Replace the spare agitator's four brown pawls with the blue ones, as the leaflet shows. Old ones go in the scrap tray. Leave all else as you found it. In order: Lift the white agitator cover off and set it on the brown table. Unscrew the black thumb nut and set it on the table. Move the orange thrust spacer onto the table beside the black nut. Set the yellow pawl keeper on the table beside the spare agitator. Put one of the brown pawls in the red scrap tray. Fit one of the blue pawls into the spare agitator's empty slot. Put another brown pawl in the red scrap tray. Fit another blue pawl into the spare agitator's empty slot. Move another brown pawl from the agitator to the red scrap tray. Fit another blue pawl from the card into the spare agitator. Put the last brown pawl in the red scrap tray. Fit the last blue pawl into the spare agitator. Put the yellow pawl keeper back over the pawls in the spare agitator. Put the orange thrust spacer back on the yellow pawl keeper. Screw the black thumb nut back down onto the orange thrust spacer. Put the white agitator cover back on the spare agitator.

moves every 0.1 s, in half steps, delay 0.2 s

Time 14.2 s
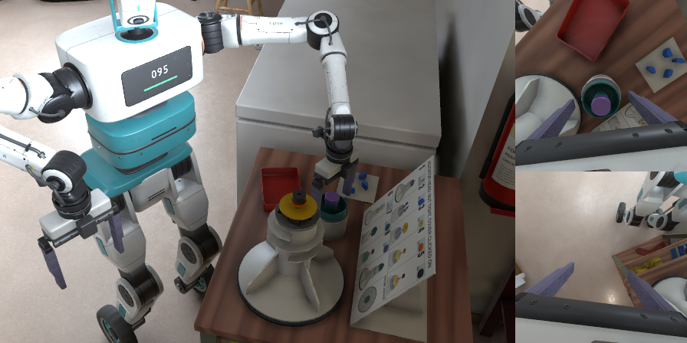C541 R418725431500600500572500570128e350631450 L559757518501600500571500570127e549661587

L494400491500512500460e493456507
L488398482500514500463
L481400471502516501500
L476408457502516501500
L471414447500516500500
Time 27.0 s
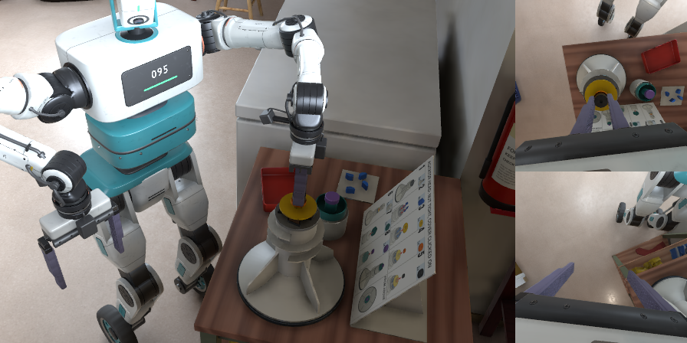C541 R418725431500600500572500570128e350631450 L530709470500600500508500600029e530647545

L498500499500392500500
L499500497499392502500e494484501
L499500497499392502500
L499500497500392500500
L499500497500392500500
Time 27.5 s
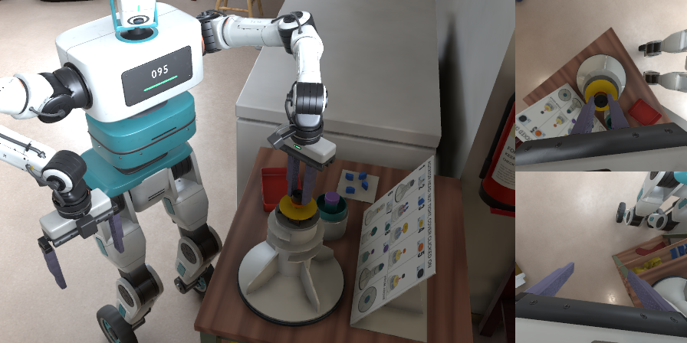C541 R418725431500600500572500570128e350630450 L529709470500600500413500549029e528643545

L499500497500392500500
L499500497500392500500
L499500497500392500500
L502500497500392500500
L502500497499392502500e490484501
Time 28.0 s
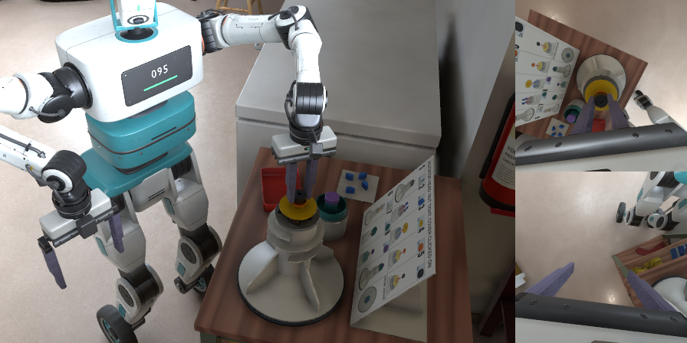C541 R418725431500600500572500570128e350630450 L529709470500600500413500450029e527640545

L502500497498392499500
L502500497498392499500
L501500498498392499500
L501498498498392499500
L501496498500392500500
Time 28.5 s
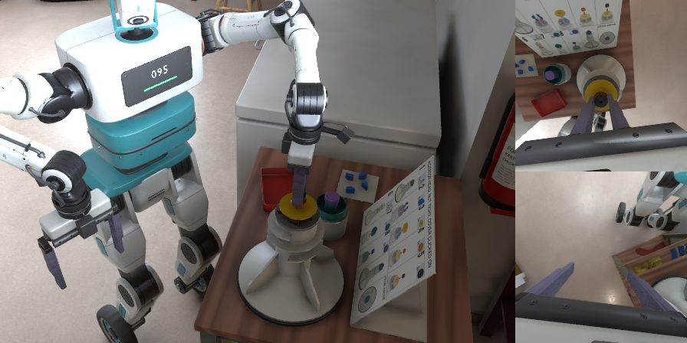C541 R418725431500600500572500570128e350631450 L529709470500600500498500400029e524637544

L503496499500392500500
L503494499498390499500
L503494499500390500500
L500494500500400500500e483480496
L500494500500438500500
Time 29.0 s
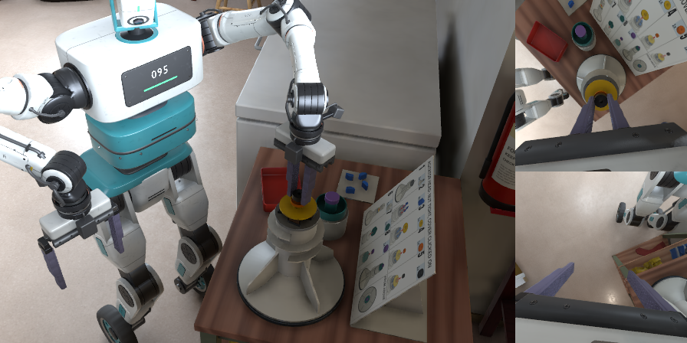C541 R418725431500600500572500570128e350631450 L529709470500600500585501448029e521633544

hold
hold
L500494500500500500500
L500494500500500500510
L500496500
L500500500500508500500
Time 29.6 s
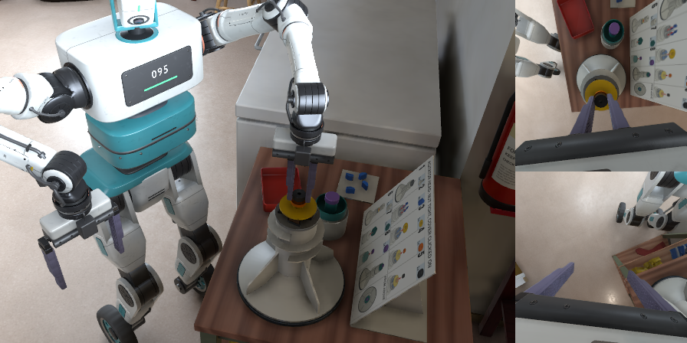C541 R418725431500600500572500570128e350630450 L529709470500600500599500483029e520631544

L499502502500546500500
L499506502501586498500
L500504500501604498500
L500500500500608500500
L499500502500608500500
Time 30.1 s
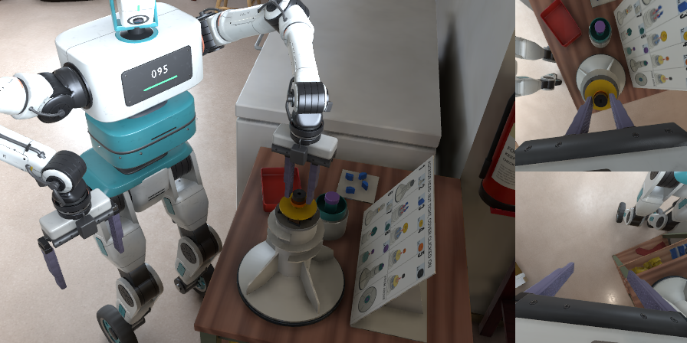C541 R418725431500600500572500570128e350630450 L529709470500600500587500451039e521633544

L499500502500608500500
L500502500500608500500
L501502498500608500500
L500500500500608500500
L500500500500608500500e504508501
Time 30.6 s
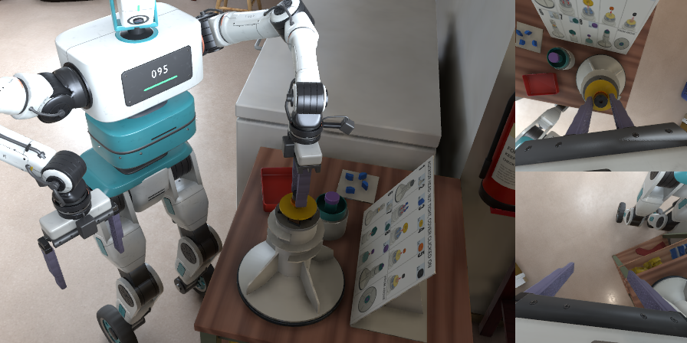C541 R418725431500600500572500570128e350630450 L529709470500600500492500400039e525638545

L500500500500608500500
L500500500500608500500
L500500500500608500500
L500500500500606500500
L500500500500606500500
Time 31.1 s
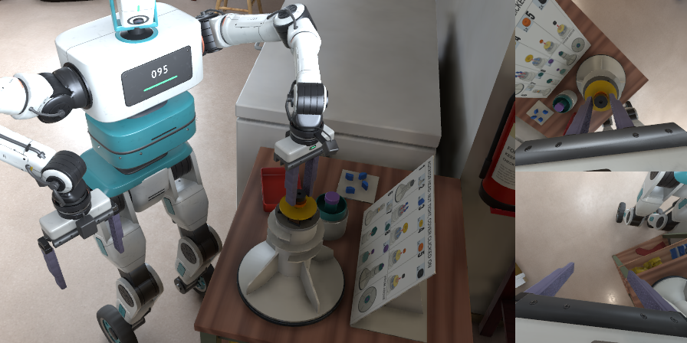C541 R418725431500600500572500570128e350631450 L529709470500600500410500456039e527641545

L500500500500608500500
L500500500500608500500
L500500500500608500500
L500500500500608500500e502504501
L500500500500608500500
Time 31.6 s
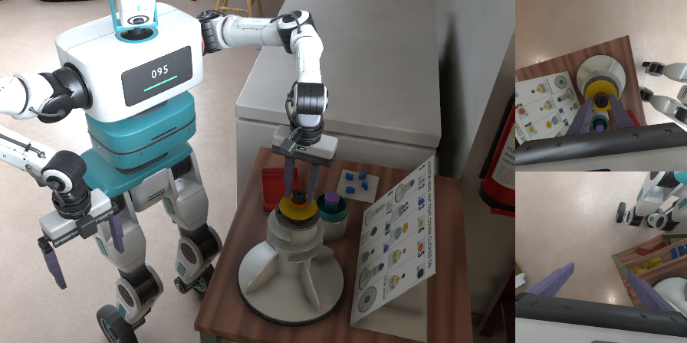C541 R418725431500600500572500570128e350631450 L529709470500600500416500554039e529645545

L500500500500608500500
L500500500500608500500
L500500500500608500500
L500500500500608500500
L500500500500608500500
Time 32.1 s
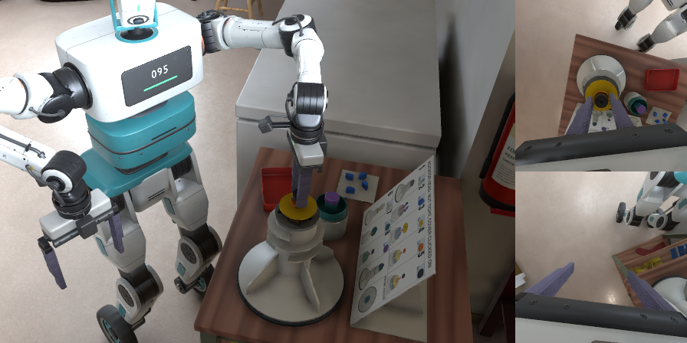C541 R418725431500600500572500570128e350631450 L529709470500600500504500600039e530647545

L500500500500608500500
L500500500500608500500
L500500500500600500500e500500500
L502500501500562500500
L500500500
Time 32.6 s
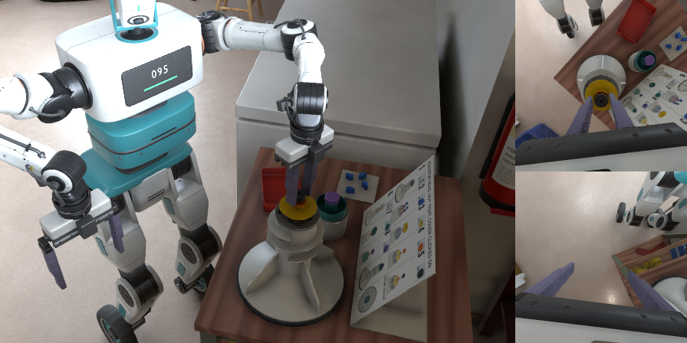C541 R418725431500600500572500570128e350630450 L529709470500600500587500549039e530649544

hold
L500500500500500500460
L500500500
hold
hold
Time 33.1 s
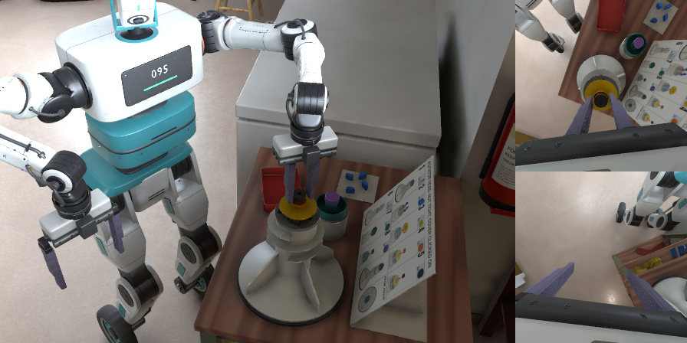C541 R418725431500600500572500570128e350630450 L529709470500600500595500532039e530649544

hold
hold
L500500500501492498500
L500500500501454498500
L500500500500412500500
L500500500500396500500
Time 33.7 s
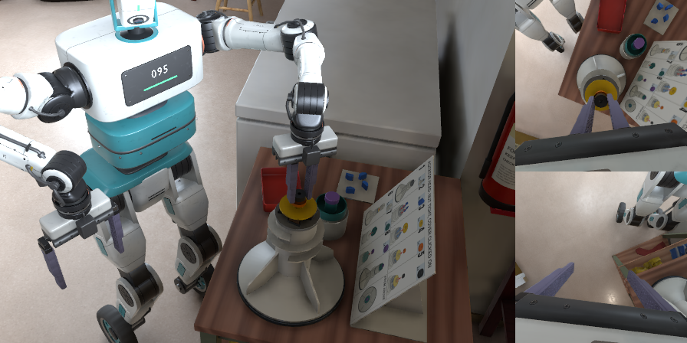C541 R418725431500600500572500570128e350630450 L529709470500600500592500539030e530649544

L500500500501394498500
L500500500500392500500
L498500499500392500500
L498500499500392500500e494486498
L498500499500392500500
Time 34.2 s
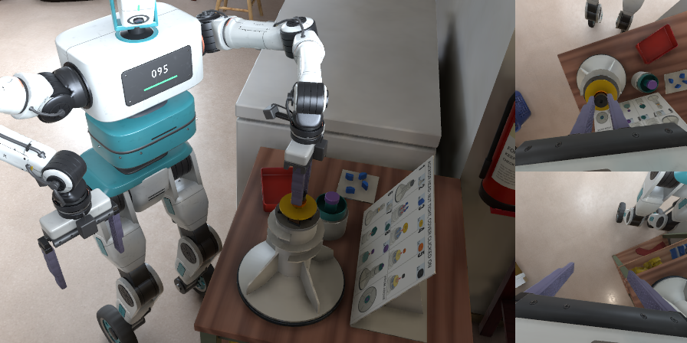C541 R418725431500600500572500570128e350630450 L530709470500600500518500598030e530647545

L498500499500392500500
L498500499500392500500
L499500497500392500500
L499500497500392500500
L499500497499392502500e494486498
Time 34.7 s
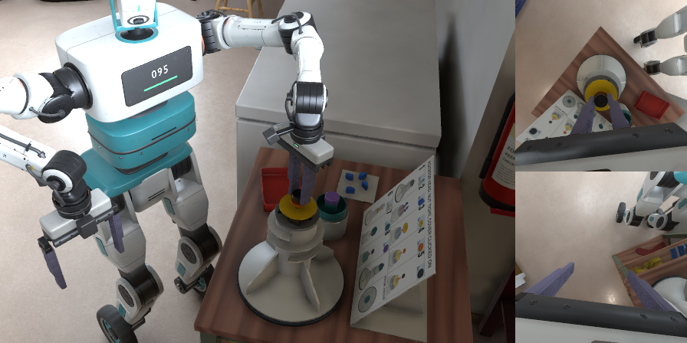C541 R418725431500600500572500570128e350631450 L530709470500600500424500565030e529644545

L499500497499392502500
L499500497499392502500
L499500497499392502500
L499500497499392502500
L502500497499392502500
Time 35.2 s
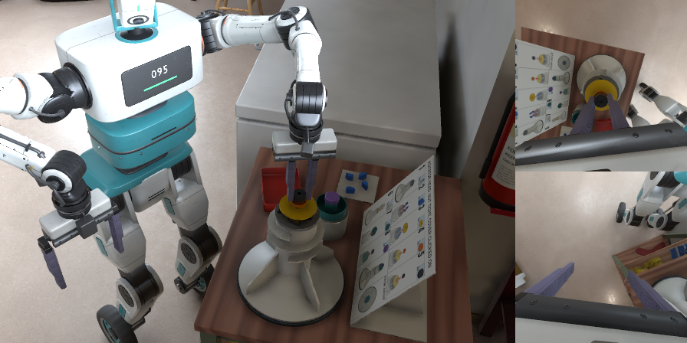C541 R418725431500600500572500570128e350631450 L529709470500600500405500469030e527641545

L502500497499392502500e491484499
L502500497499390502500
L501500498497390501500
L501500498498392499500
L501498498500392500500
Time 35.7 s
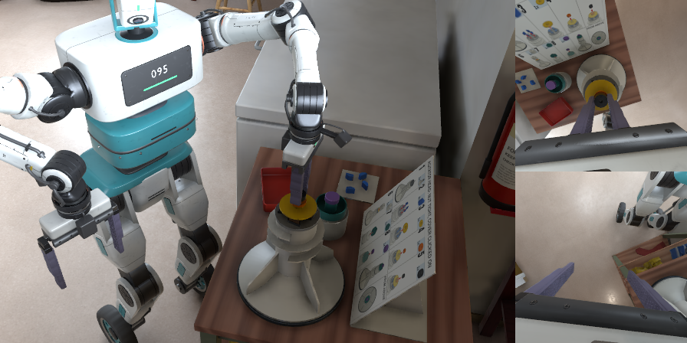C541 R418725431500600500572500570128e350630450 L529709470500600501479501402030e525637545

L501498498500392500500
L501496498500392500500
L500496500498392499500
L500498500498392499500e484478499
L500498500500400500500
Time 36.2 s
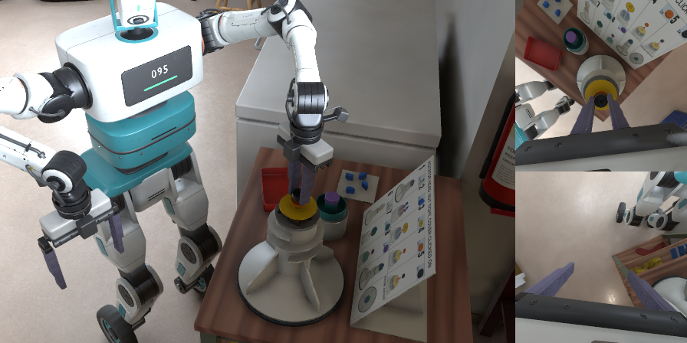C541 R418725431500600500572500570128e350630450 L529708470500600500573500432030e522634544

L500498500500438500500
hold
hold
L502500501500500500500
hold
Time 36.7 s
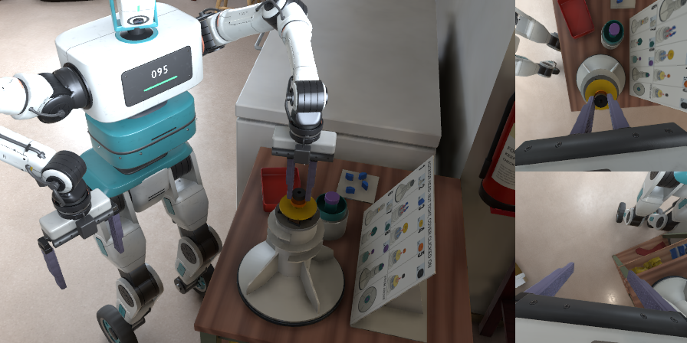C541 R418725431500600500572500570128e350631450 L529708470500600500599500484030e520631544

L500498500
L500488500
L501478503
L504476519500506500500
L509482540502510501500
L517506564502516501500
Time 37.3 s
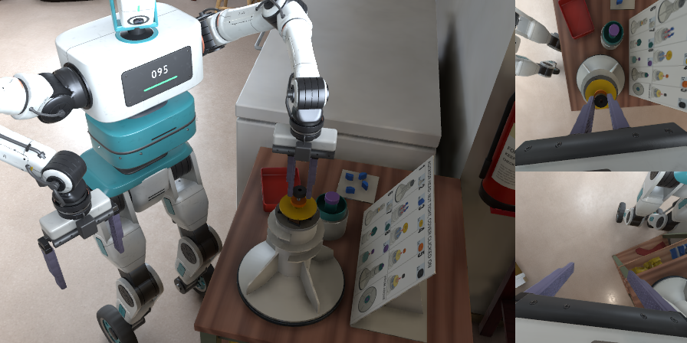C541 R418725431500600500572500570128e350631450 L530705470500600500599499483030e520629546

L521532584500520500500
L524546590500522500500
L523548592502524501500
L522550589502524501500
L521554588502522501500
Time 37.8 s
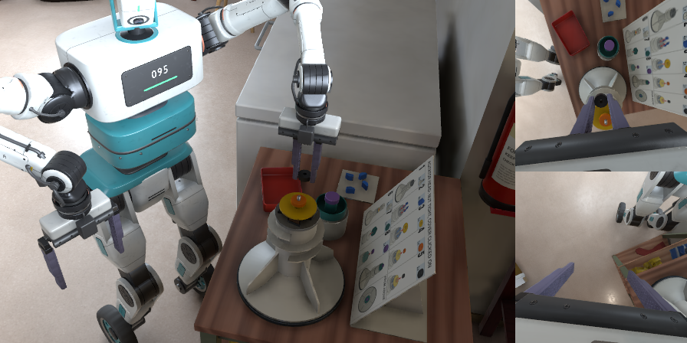C541 R418725431500600500572500570128e350631450 L535711491500600499594499466030e531626566

L521554588502522501500e542534578
L522554587500522500500e548558587
L523556585500522500500e545574590
L523558585502522501500e536578587
L523560585503524499500e524574583
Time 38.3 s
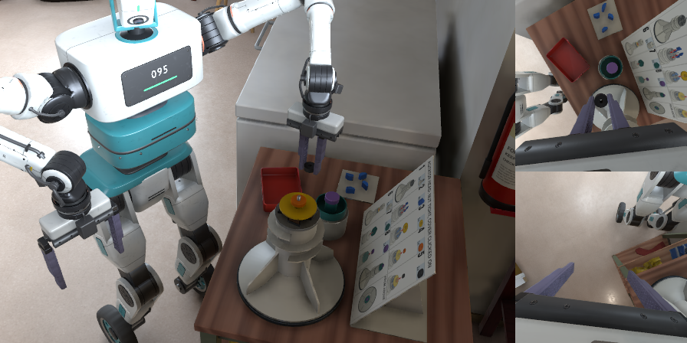C541 R418725431500600500572500570128e350631450 L541726515500600499584500446030e543638590

L522562582501524498500e512568580
L522564579500522500500e502562580
L520566578500522500500e494558573
L518570574501522498500e490554565
L517574572501522498500e486552560
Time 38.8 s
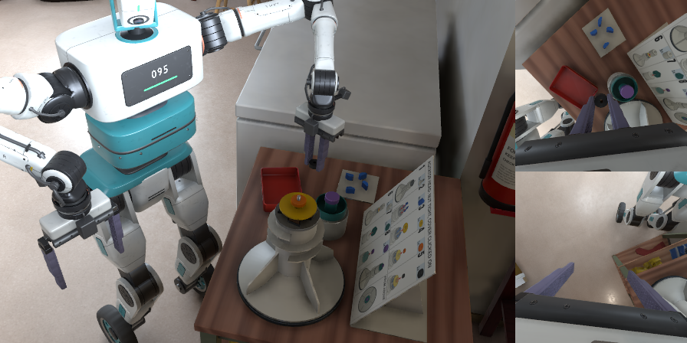C541 R418725431500600500572500570128e350631450 L547743538500600499570500429030e545656613

L518578567500522500500
L517582562500522500500
L513582549500520500500e492530523
L510576535501518498500e497524508
L506562521501516498500e501516496
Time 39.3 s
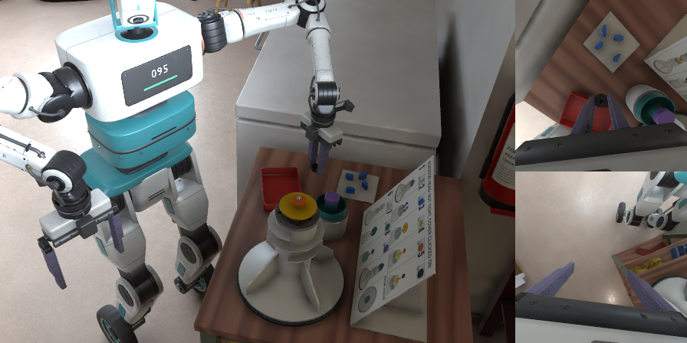C541 R418725431500600500572500570128e350630450 L552765557500600500554500416030e542668625

Re498502499 L501550510500512500500e503518492
L502540504500506500500e502520494
L502532501
L500524500
L498516499
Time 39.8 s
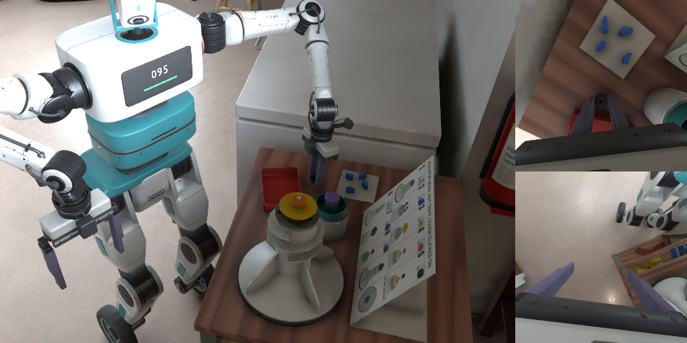C541 R418725431500600500572500570128e350631450 L553780561500600500544500410030e542673623

L500512500
L500508500500502500514
hold
hold
hold
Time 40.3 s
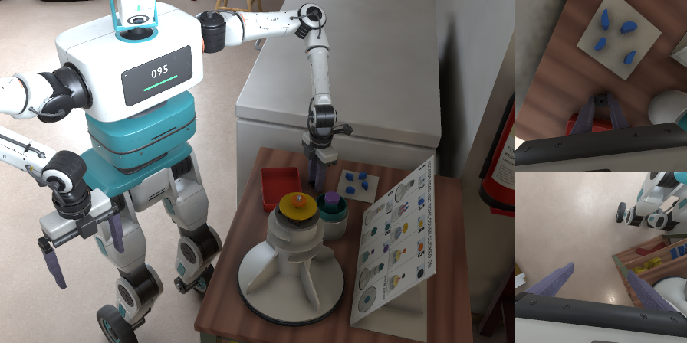C541 R418725431500600500572500570128e350631450 L553784561500600500543500410030e543674622

hold
hold
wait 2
L501486498
L501470498500498500512
L499450497
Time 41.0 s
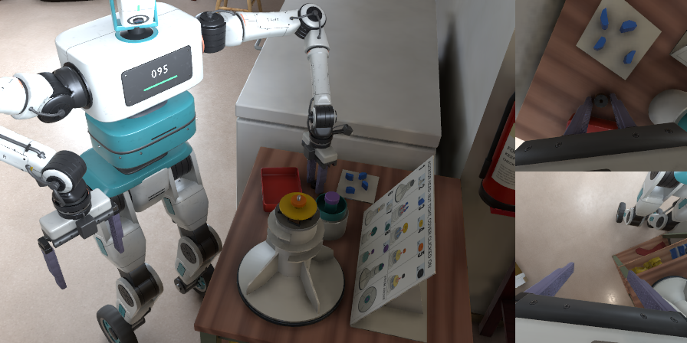C541 R418725431500600500572500570128e350631450 L552784561500600500543500410044e543674622

L497432493500500500500
L494416477
L491410460
L487412448e511476473
L483416438e518472459
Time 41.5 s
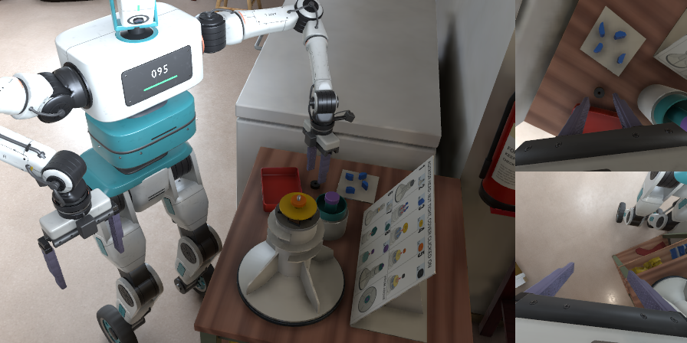C541 R418725431500600500572500570128e350631450 L552765557500600500544500410056e541669626

L482422430e520468448
L481428427
L482430423
L479432419
L478436418
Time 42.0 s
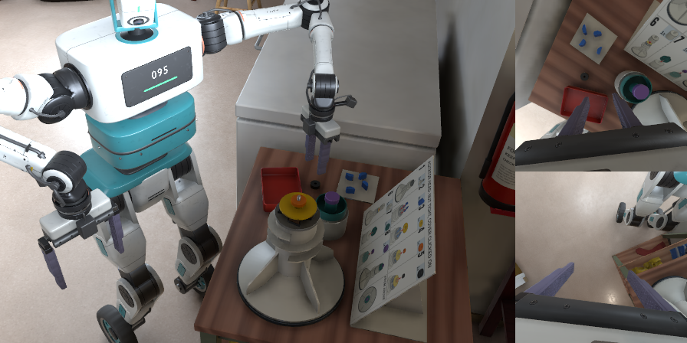C541 R418725431500600500572500570128e350631450 L547743539500600500544500410056e547661610

L479440416
L480442415
L478442413
L477444412
L477446412
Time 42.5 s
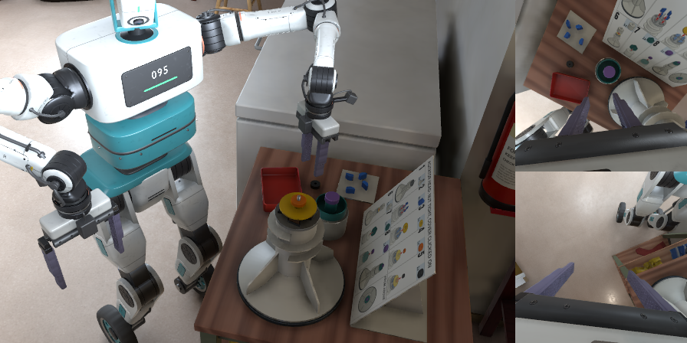C541 R418725431500600500572500570128e350631450 L542727518500600501544501410056e548654592

L478448411
L478448411
L478450411
L478452411
L479460412
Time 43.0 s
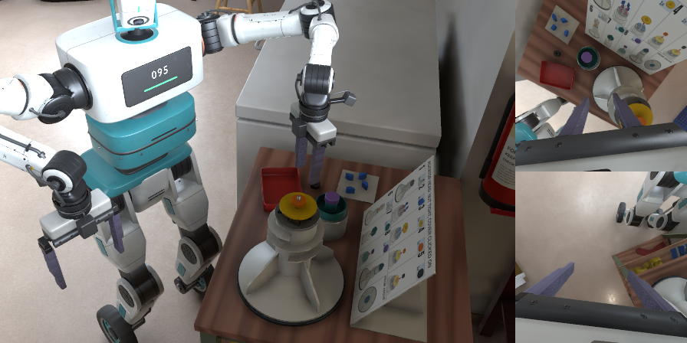C541 R418725431500600500572500570128e350631450 L535712493500600501544501410056e542647568

L479470419
L486488442
L493504467
L500506486
hold
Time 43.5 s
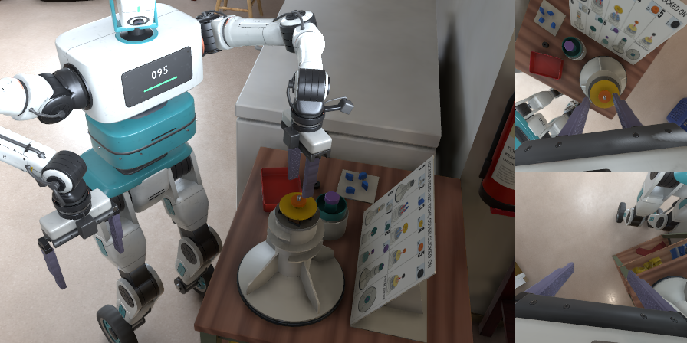C541 R418725431500600500572500570128e350631450 L529703471500600501544501410056e528645544

hold
hold
hold
L500512500
L499524502
L501530503
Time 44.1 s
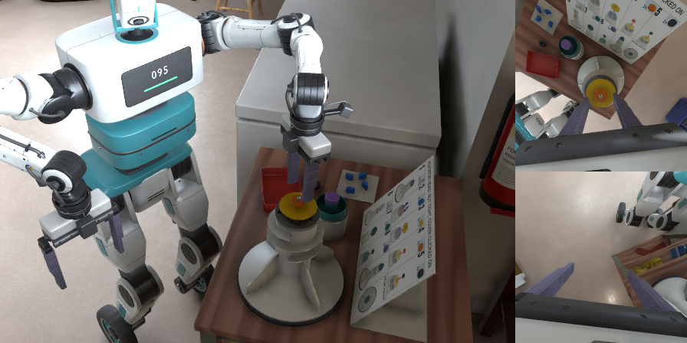C541 R418725431500600500572500570128e350631450 L529704470500600500544500410056e528646544

L502530501
L501526498
L500520500e503502502
L500510500
L500502500
